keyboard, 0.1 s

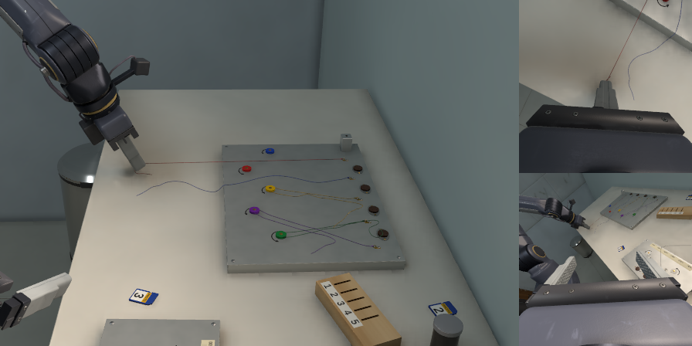R -224 384 502, 27 42 87, 84 34 -43, 110. L -194 570 998, 36 91 19, 46 0 -89, 0. Camera 1397, 1 51 86, 100 -3 0

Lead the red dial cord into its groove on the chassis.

-
